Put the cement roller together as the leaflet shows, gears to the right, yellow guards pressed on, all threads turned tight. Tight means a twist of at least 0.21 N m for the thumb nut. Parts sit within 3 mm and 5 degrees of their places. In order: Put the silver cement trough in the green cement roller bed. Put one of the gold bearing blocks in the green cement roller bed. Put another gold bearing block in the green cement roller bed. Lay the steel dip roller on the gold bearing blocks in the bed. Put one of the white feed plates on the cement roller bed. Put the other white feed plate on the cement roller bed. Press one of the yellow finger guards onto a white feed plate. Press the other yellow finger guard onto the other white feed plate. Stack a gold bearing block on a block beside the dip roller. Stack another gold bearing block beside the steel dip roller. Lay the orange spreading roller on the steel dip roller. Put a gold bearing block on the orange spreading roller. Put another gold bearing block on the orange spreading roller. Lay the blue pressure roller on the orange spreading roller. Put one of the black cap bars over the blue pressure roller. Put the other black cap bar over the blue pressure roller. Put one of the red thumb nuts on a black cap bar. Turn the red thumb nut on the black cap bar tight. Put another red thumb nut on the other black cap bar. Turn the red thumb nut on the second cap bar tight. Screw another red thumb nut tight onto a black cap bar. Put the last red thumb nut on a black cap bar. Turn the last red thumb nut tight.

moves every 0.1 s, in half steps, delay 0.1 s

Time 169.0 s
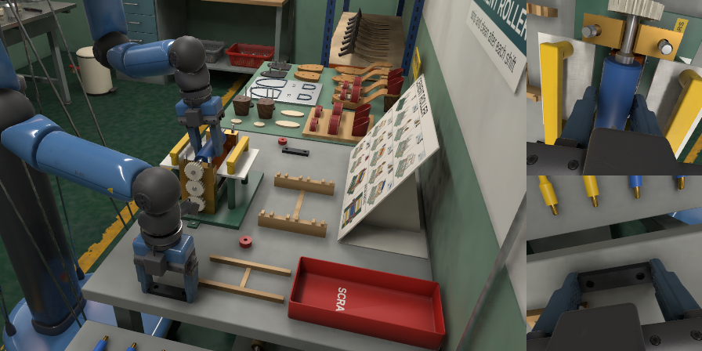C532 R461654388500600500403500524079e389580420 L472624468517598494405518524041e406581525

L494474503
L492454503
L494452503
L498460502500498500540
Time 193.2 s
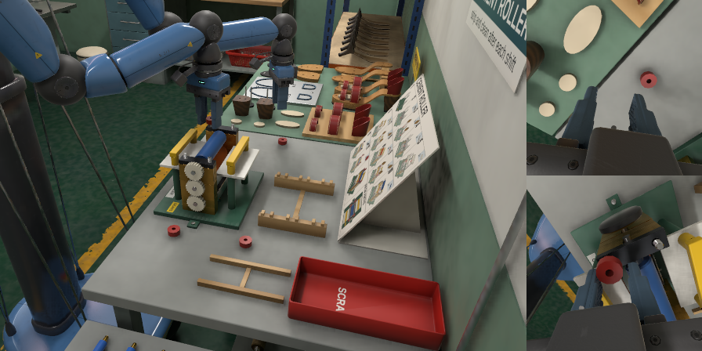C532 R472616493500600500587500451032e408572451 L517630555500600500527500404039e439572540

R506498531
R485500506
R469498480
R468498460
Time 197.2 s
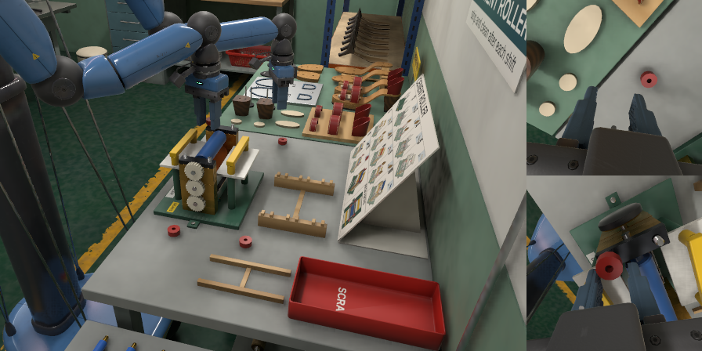C532 R470616490500600500587500451032e405573448 L516630555500600500527500404039e439572540

R517498538
R492498517
R473498494
R466500470
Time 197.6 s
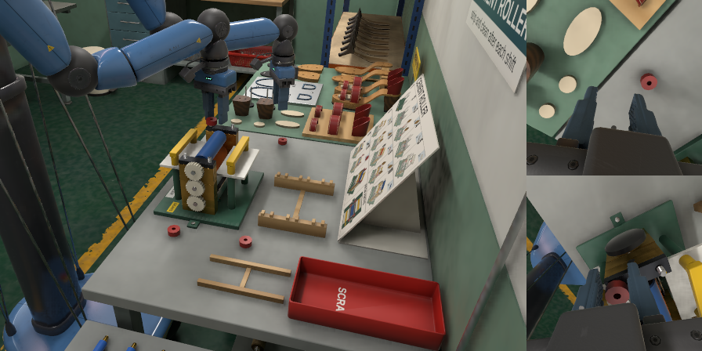C532 R473616497500600500587500450032e407572451 L518631556500600500527500404039e439572540

R466500456
R483500464
R503500479
R523500505
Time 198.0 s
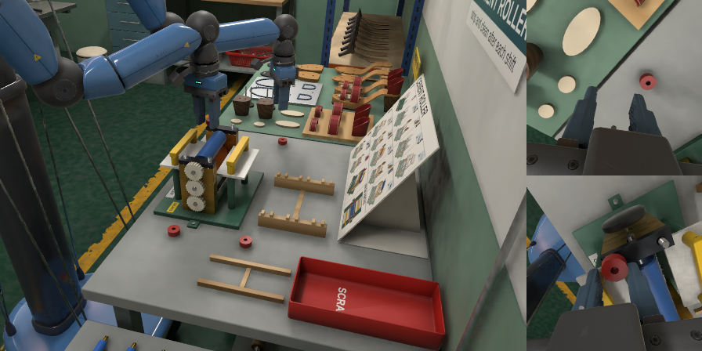C532 R469616490501600500587500451031e403574447 L517630555500600500527500404039e439572540

R532502530
R530500542
R520500540
R497500521
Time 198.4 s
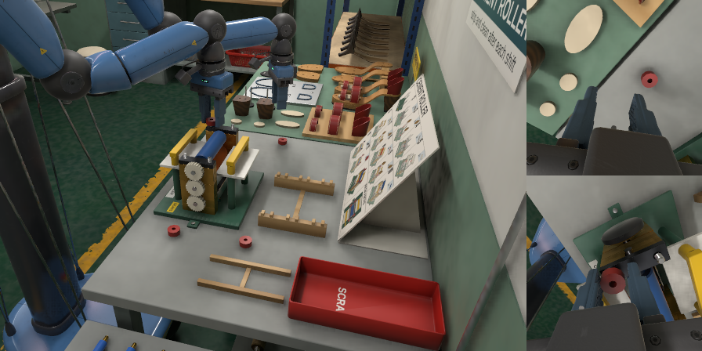C532 R473616496500600500587500451031e409571452 L517630556500600500527500404039e439572540

R475500497
R466498472
R468498458
R478498461
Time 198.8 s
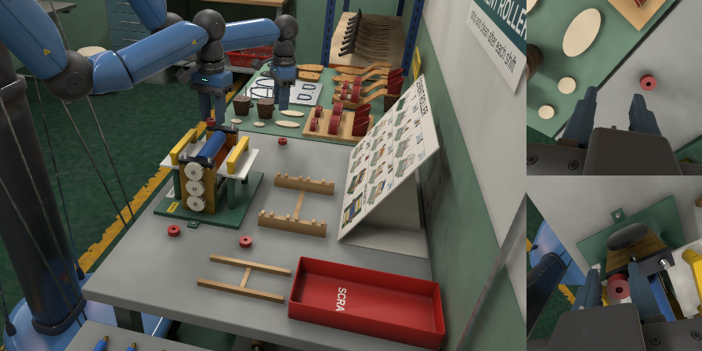C532 R471617495501600500587499450032e405573450 L518631556499600500527500404039e439572540

R499500476
R520500501
R532500526
R530500540
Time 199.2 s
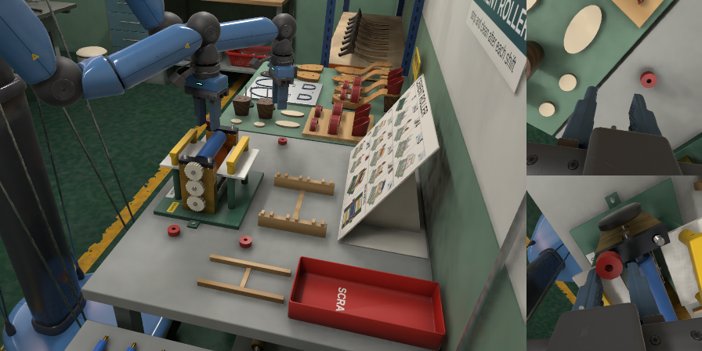C532 R471617491500600500587500451032e406573449 L516630555500600500527500404039e439572540

R522498541
R499498524
R478500501
R468500476
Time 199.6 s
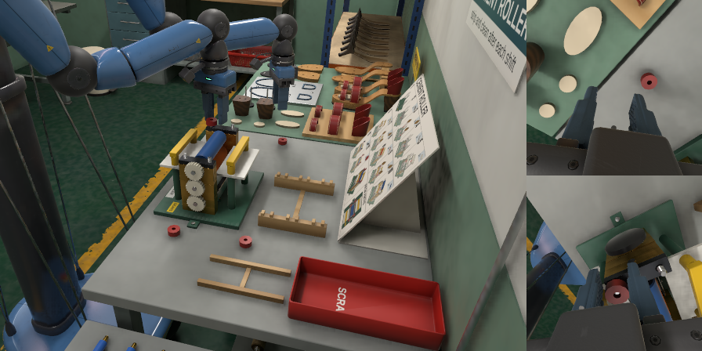C532 R473617498500600500587500450031e408571452 L517630556500600500527500404039e439572540

R466498458
R476500459
R496500472
R518500497
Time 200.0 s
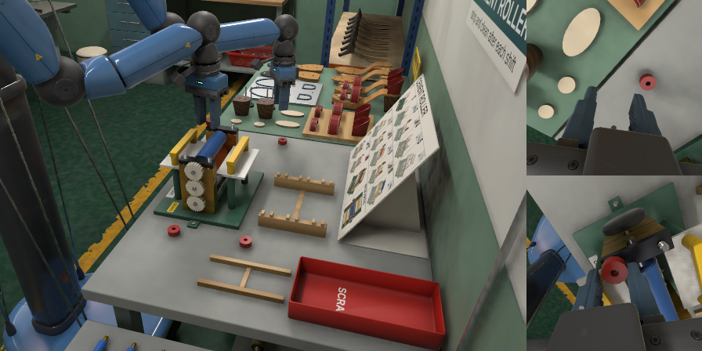C532 R469617491501600500587500451031e403574447 L518630555500600500527500404039e439572540

R529500522
R517500524
R504500516
R495500507
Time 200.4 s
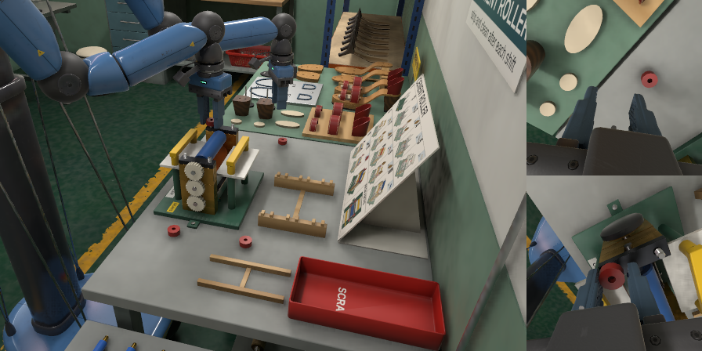C532 R472617493500600500587500451031e406573450 L517630556500600500527500404039e439572540

hold
hold
hold
hold
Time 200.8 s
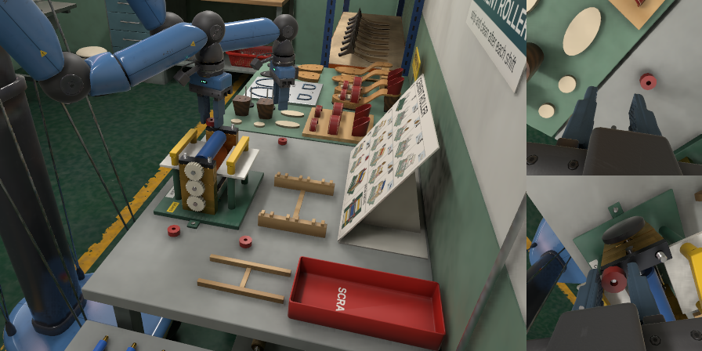C532 R471617493500600500587500450031e406573450 L517630555500600500527500404039e439572540

hold
hold
R502500500
R500500500
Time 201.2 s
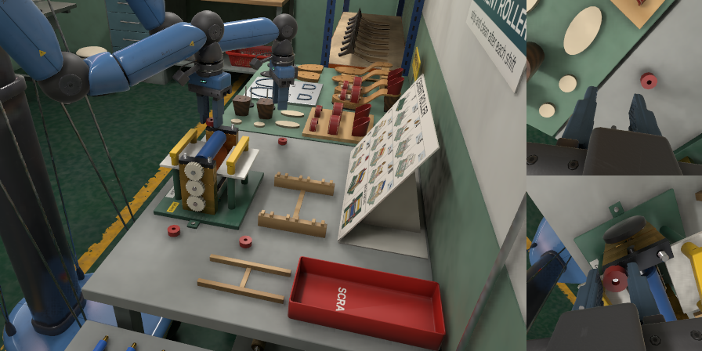C532 R471617494500600500587500450031e406573450 L517630556500600500527500404039e439572540

hold
hold
R500500500500500500479
hold
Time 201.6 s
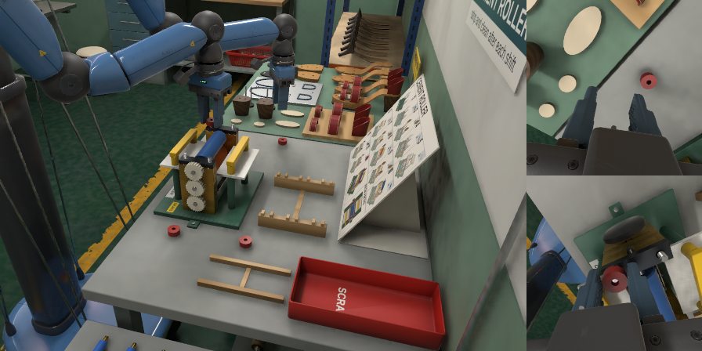C532 R471617494500600500587500450031e406573450 L517630555500600500527500404039e439572540

hold
hold
hold
hold
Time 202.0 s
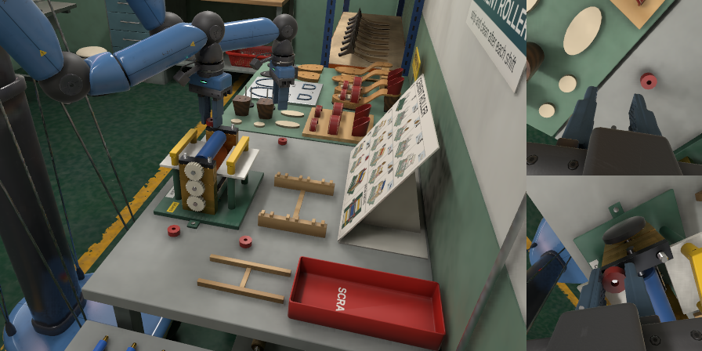C532 R471617494500600500587500450025e406573450 L517630555500600500527500404039e439572540

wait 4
R498498498
hold
hold
hold
R498498498500536500500
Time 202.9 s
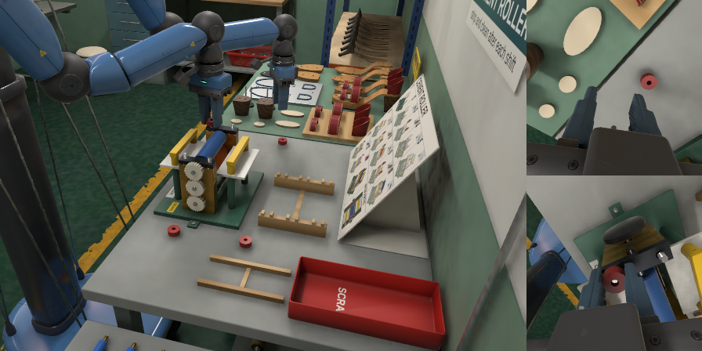C532 R471617494500600500587500450025e406573450 L517630556500600500527500404039e439572540

R498498498500572500500
R498498498500582500500
R498498498500580500500
R498498498500572500500
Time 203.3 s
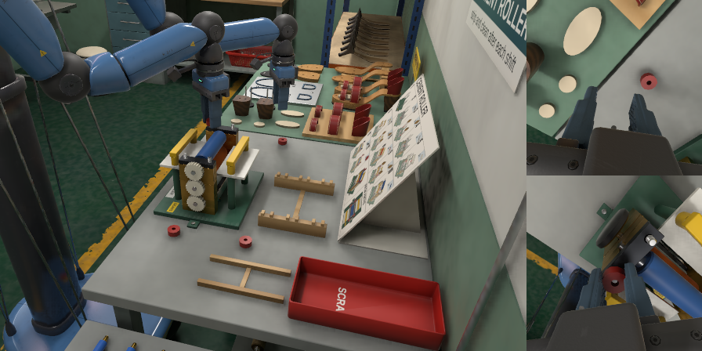C532 R471617494500600500546500411025e406573450 L517630556500600500527500404039e439572540

R498498500500560500500
R498498500500554500500
R498498500500550500500
R498498500500538500500
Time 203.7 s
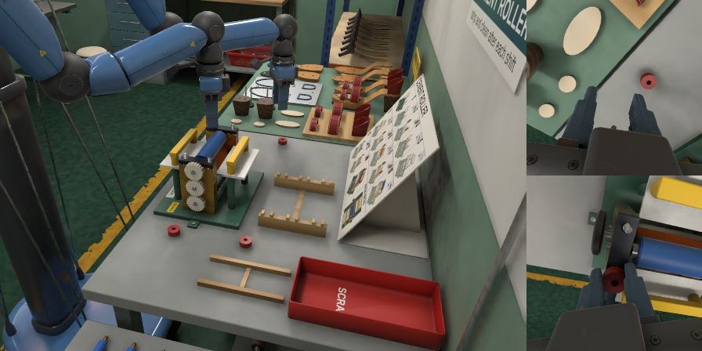C532 R472617494500600500511500401025e406573450 L517630555500600500527500404039e439572540

R498498500500526500500
R498498500500490500500
hold
hold
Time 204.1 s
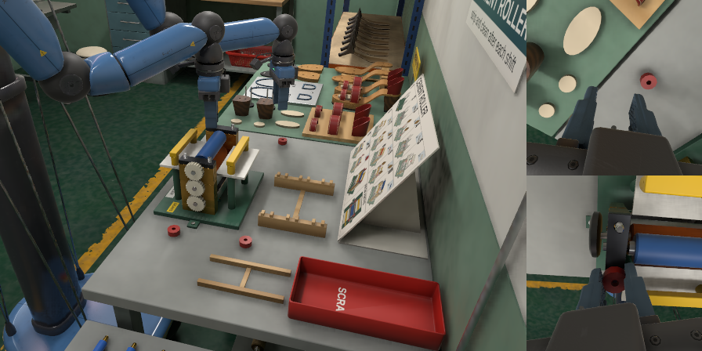C532 R471617494500600500504500400025e406573450 L517630555500600500527500404039e439572540

hold
hold
R498498500500518500500
R498498500500534500500
R498498500500526500500
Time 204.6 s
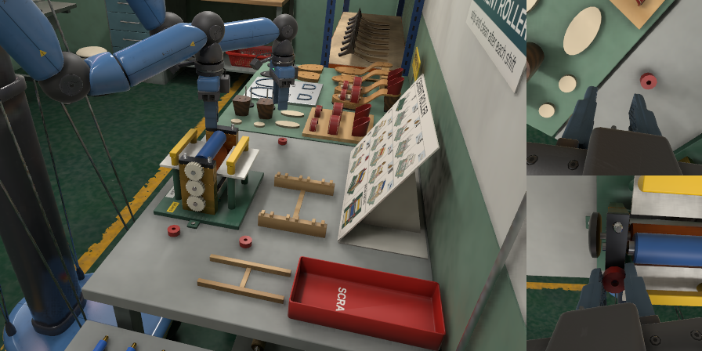C532 R471617493500600500493500400025e406573450 L517630555500600500527500404039e439572540

hold
hold
R498498500500504500510 L501514478
R498498500500504500508 L504530453
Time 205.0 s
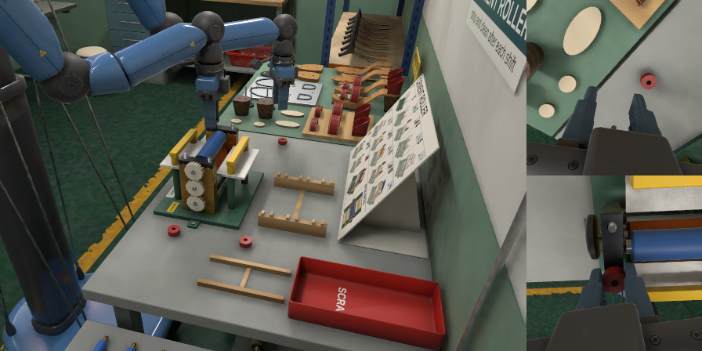C532 R471617493500600500490500401025e406573450 L518631554500600500527500404039e439572539

L504544441
L508552442
L508548456
R500500500 L508536473
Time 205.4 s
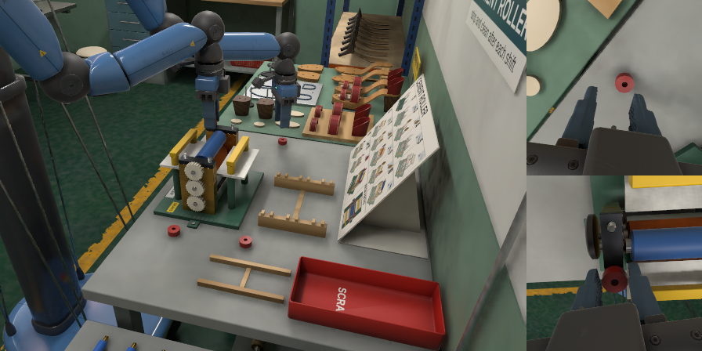C532 R471617493500600500489500401033e406573450 L519642542500600500527500404039e441571536

L504520487
hold
hold
hold
hold
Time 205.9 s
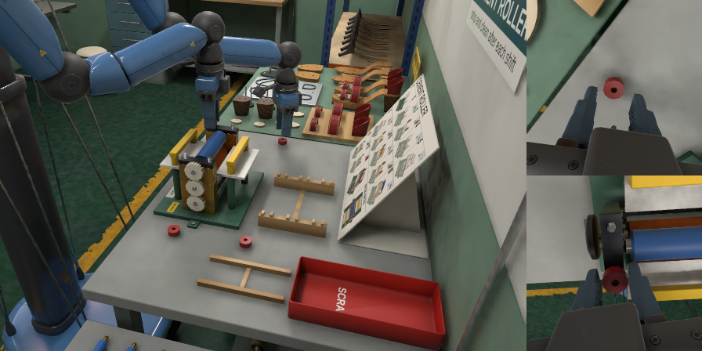C532 R471617494500600500488500401033e406573450 L520645540500600500527500404039e442571535

L500520500
L500540500
L500540500
L500530500500500500474
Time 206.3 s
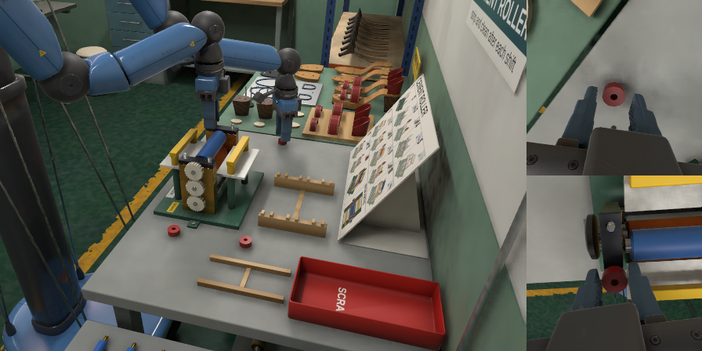C532 R471617493500600500488500401033e406573450 L520651540500600500527500404039e444570535

L500516500
hold
hold
hold
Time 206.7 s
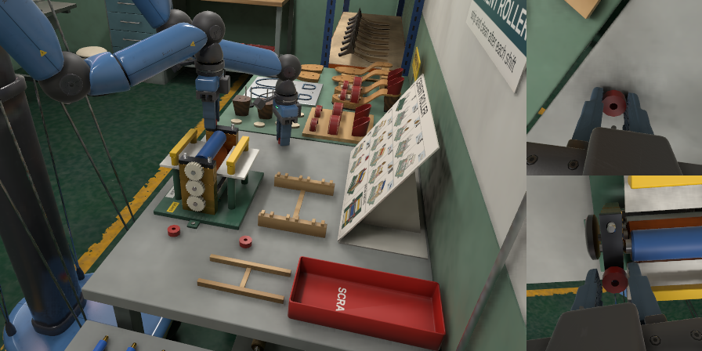C532 R471617493500600500488500401033e406573450 L520653540500600500527500404027e445569535

hold
R500496500 L500496498
R500484500 L497480496
R500472498 L494460489
R499472490500496498500 L486446472
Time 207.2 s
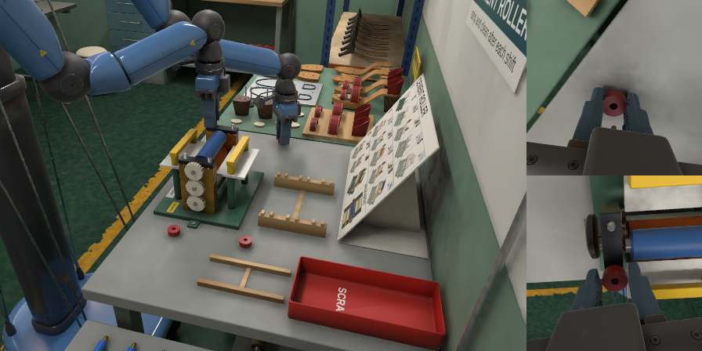C532 R472615493500600500488500401033e406572450 L520650540500600500527500404026e442571535

R499478476500494498506 L475438451
R501484451499488496500 L464432428500500500500
R504490427497482494500 L458430413
R505494404497476492500 L454432403
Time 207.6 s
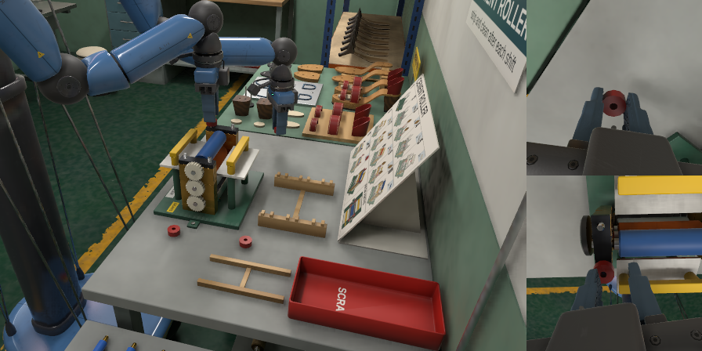C532 R472610486503600500495500400033e404575445 L514636527500600500527500404026e433575530

R505498388497472492500 L452436400498500500500
R506502382495470491500 L452442400
R506504382493470491500 L449446398
R506504382493470491500 L449450394498500500500
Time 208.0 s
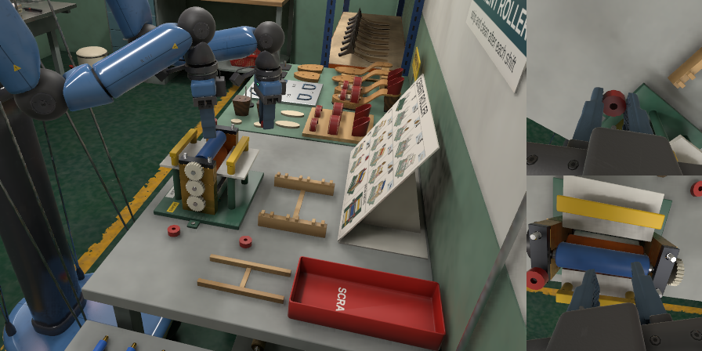C532 R473610464509600499514497401039e398578437 L505624508501600500528499404026e427577526

R506508382493470493500 L449458394
R506516382491470493500 L448466390498500500500
R506524384491470491500 L446474388
R506530386491472491500 L444484387498500500500
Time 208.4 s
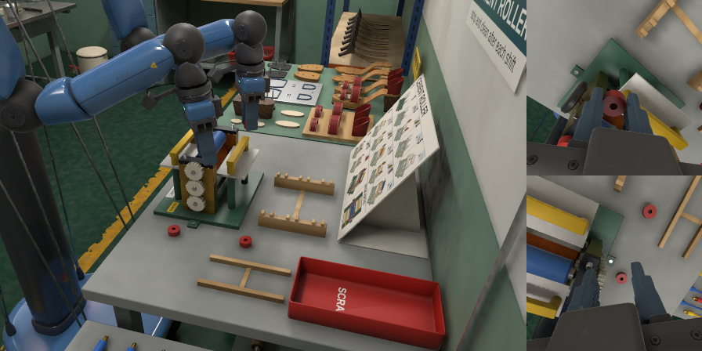C532 R475613435516599496539490408039e389580429 L493613481502600499528499404026e424577517

R506534386491472491500 L442490389
R507538388491472493500 L443492397
R505544392491474493500 L447494407
R506544400489476493500 L456498429500500502500
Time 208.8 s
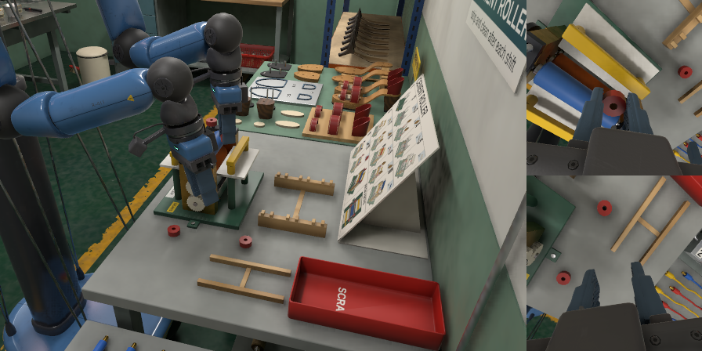C532 R477621410523597495557482420039e386581425 L480611458502600499528498404026e423576509

R506540410489478493500 L467500452503500504500
R504530431493482495500 L483500476
R504522455495488497500
R503512477 L500500502
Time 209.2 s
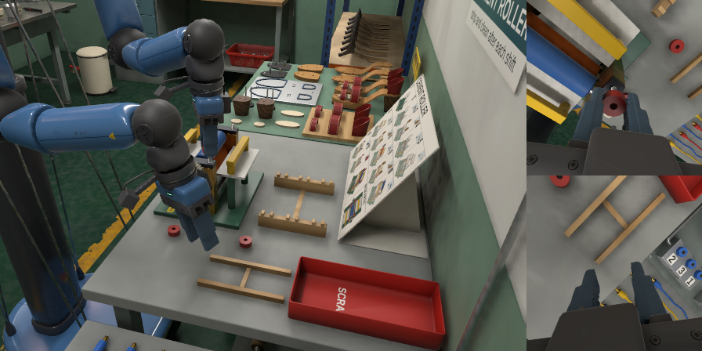C532 R478629392528596494568476431039e387581422 L475611448500600500528500404026e423574505

hold
hold
hold
L500508500
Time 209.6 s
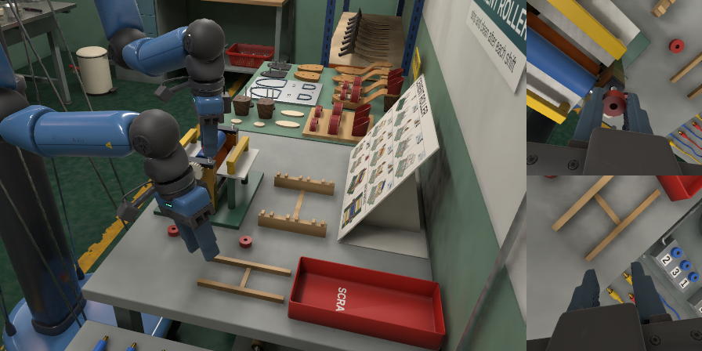C532 R478630390528596493568475432039e387581422 L475611449500600500528500404026e423575506

L500516500
L500520502
L500518500500508500500
L500510500500544500500
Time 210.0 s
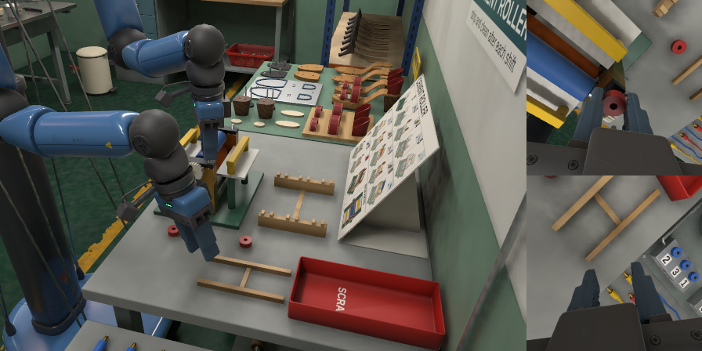C532 R478630390528596493568475431039e387581422 L475615449500600500527500404026e422575506

L500502500500584500500
L500502500500602500500
L500502500500596500500
L500502500500558500500
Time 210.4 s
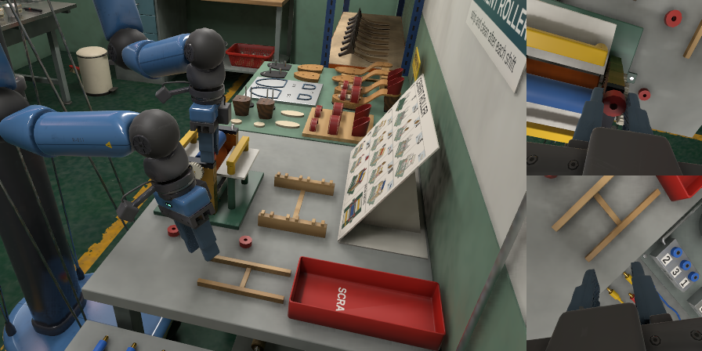C532 R478630390529596493568475431039e387581422 L475615449500600500466500406026e422575506

L500502502500520500500
hold
hold
L500500500500500500500
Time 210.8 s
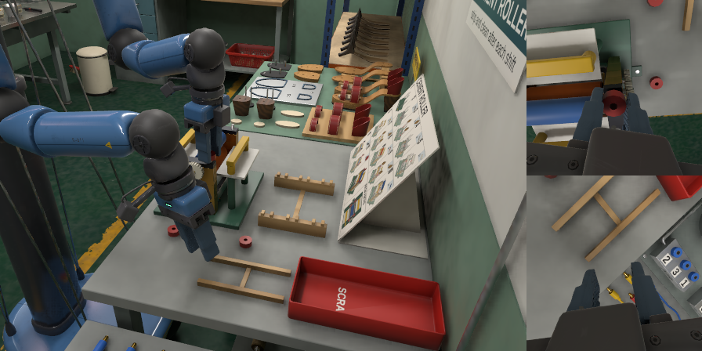C532 R478630390529596493568475431039e387581422 L475615449500600500450500414026e422575506

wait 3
L500500500500500500510
L500500500500500500505
hold
hold
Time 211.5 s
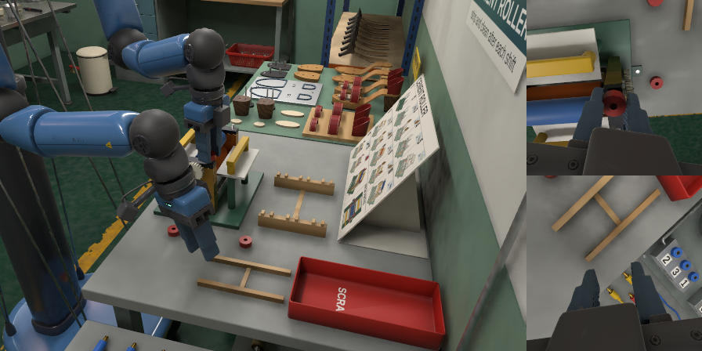C532 R478630390529596493568475431039e387581422 L475615449500600500450500414035e422575506

hold
hold
L498498502
L486500512
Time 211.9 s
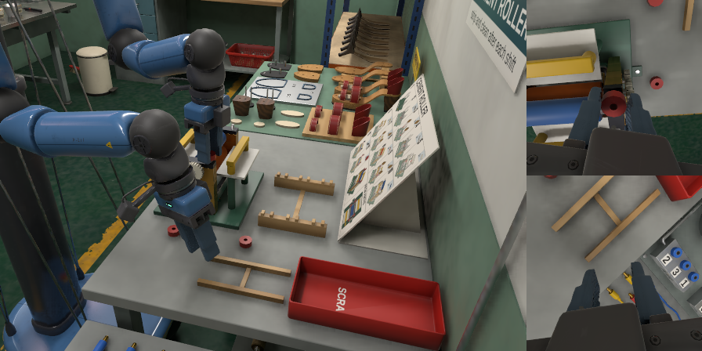C532 R478630390528596493568475431039e387581422 L475615449500600500450500414031e422575506

L473502522500498500500
L475502510
L492500485
L516500471
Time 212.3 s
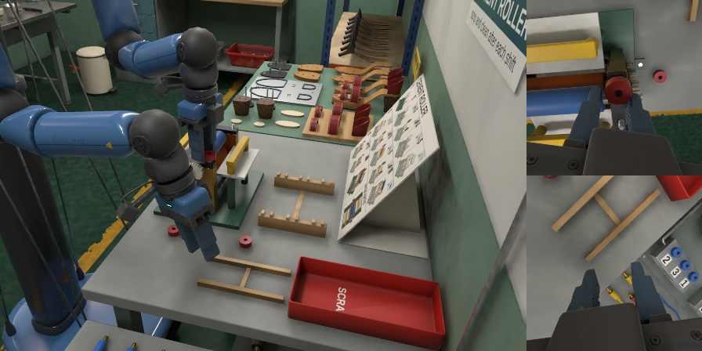C532 R478630390529596493568475431039e387581422 L470616451500600500450500413031e420576508

L538500466
L543500474
L535498489
L510498511
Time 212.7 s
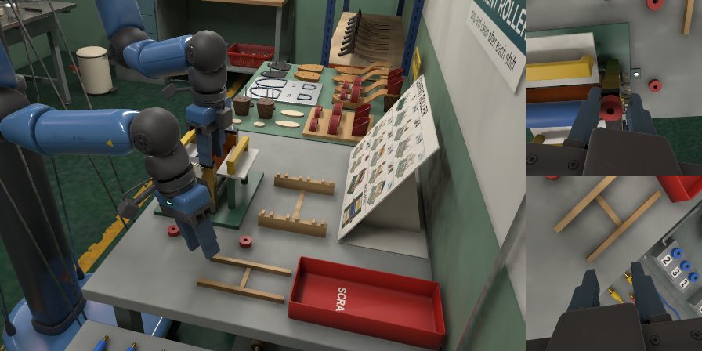C532 R478630390528596493568475432039e387581422 L478616447500600501451500413031e425573504

L484498529
L464500531
L456500529
L467500511
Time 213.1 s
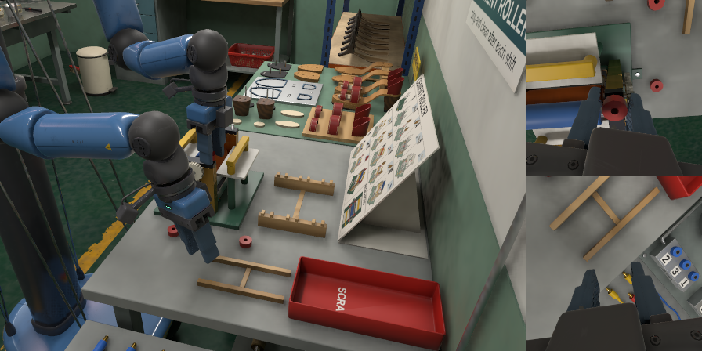C532 R478630389528596493568475431039e387581422 L473616450500600500450500413032e420576509

L486500488
L514500472
L538500466
L543500472
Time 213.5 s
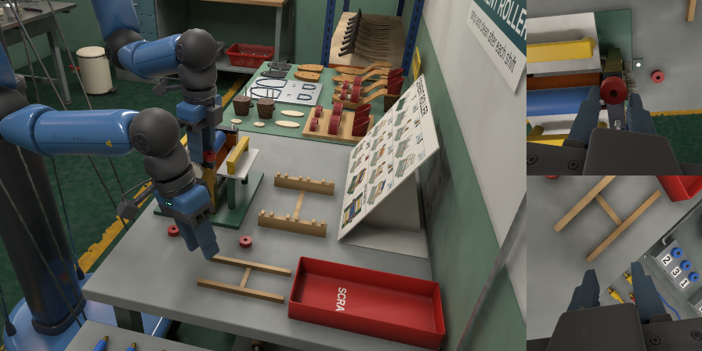C532 R478629391529596493568475432039e387581422 L472616450500600501451501413032e420576507

L537498487
L514498510
L486498528
L466500533
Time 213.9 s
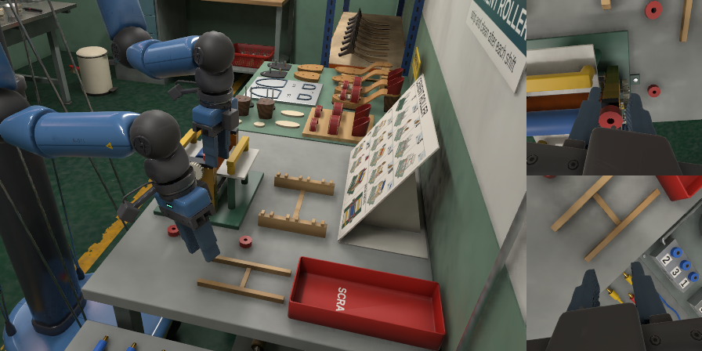C532 R478630389528596493568475431039e387581422 L478616448500600500450500413032e424574505

L456500530500500500500
L465500513
L483500492
L511500474
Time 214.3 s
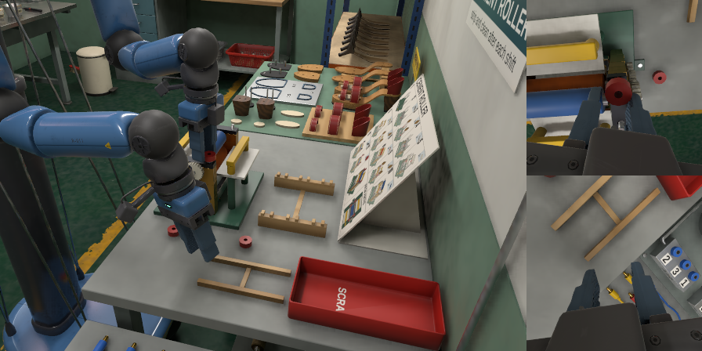C532 R478630390529596493568475432039e387581422 L470616451500600500450500413031e419576509

L534500467
L543500472
L539500487
L517498506
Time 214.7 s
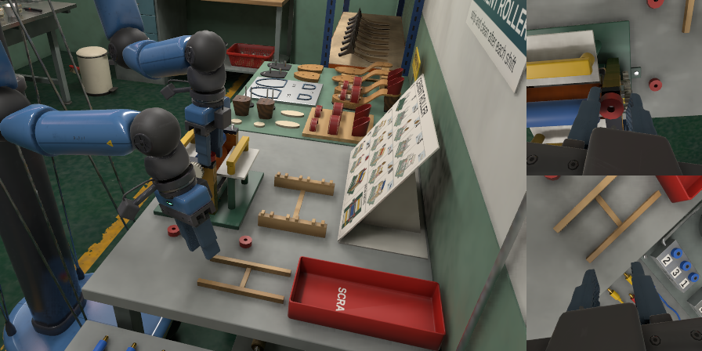C532 R478630390528596493568475432039e387581422 L477616447500600500451500413031e425573504

L491498525
L468500533
L456500530
L462500516
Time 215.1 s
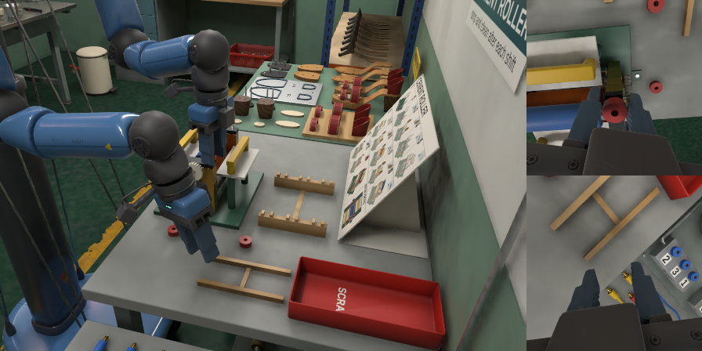C532 R478630389528596493568475431039e387581422 L474616450500600499450500413032e420576508

L479500493
L507500475
L532500467
L542500470
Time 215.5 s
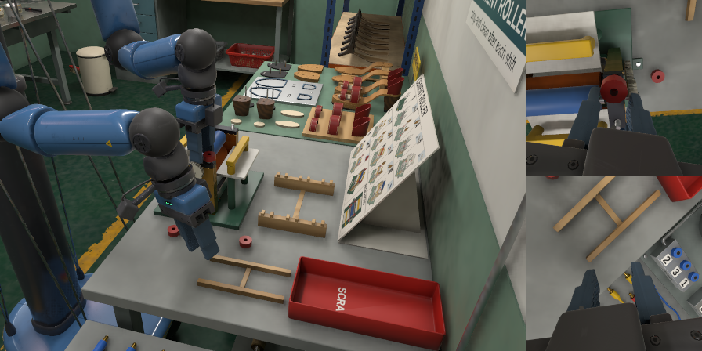C532 R478629391529596493568475432039e387581422 L471616450500600500451500413032e420576508

L540500482
L519498505
L495498525
L472500532
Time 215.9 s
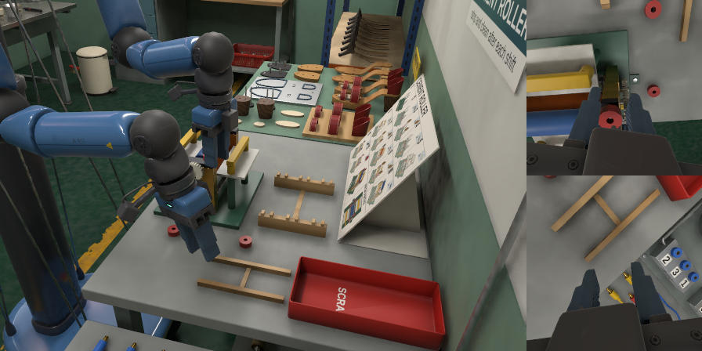C532 R478630389528596493568475431039e387581422 L478616447500600500450500413032e424574505

L456500532
L460500518
L477500497
L503500477
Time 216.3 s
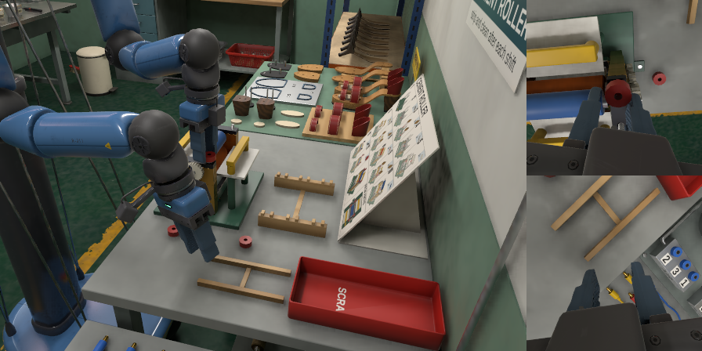C532 R478630390529596493568475431039e387581422 L471616451500600500450500413031e419577509

L528500466
L540500468
L542498480
L522498501
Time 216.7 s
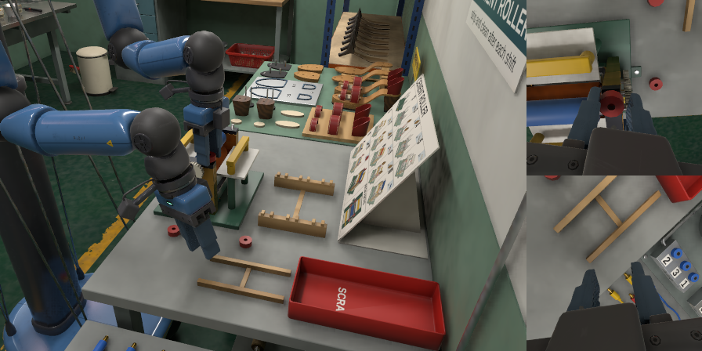C532 R478630391528596493568475432039e387581422 L477616447500600501451500413032e425573504

L499498522
L474500532
L458500532
L460500520
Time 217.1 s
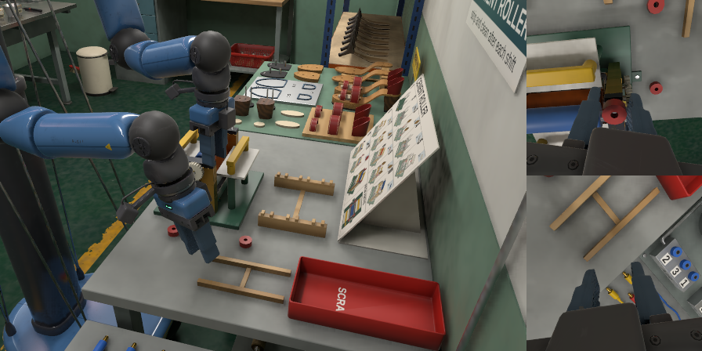C532 R478630389528596493568475431039e387581422 L475616449500600499450500413032e421576508

L474500500
L499500480
L524500468
L538500470
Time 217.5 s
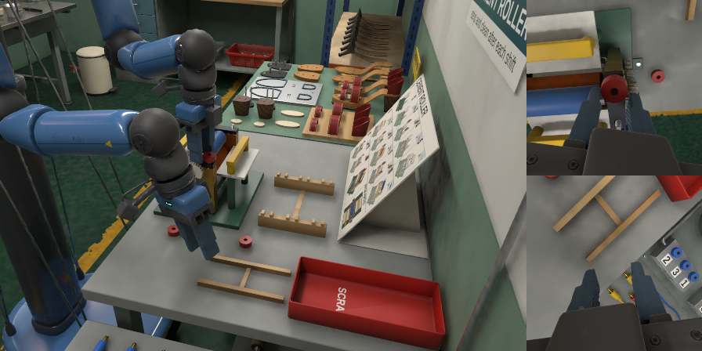C532 R478629391529596493568475432039e387581422 L472616450500600500451500413032e421575507

L543498476
L526498498
L503498520
L476500532
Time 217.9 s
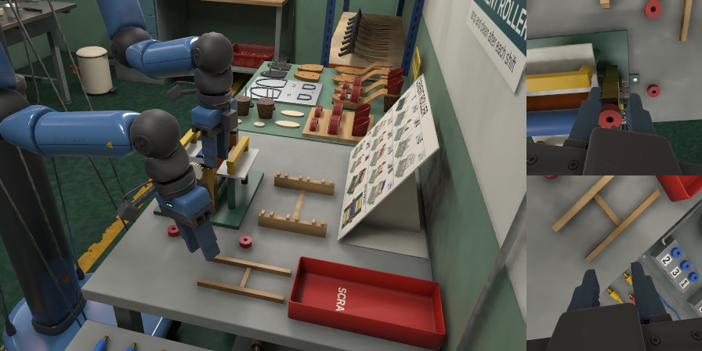C532 R478630390528596493568475431039e387581422 L479617447500600500450500413031e424574505

L458498532
L459500522
L470500502
L496500482
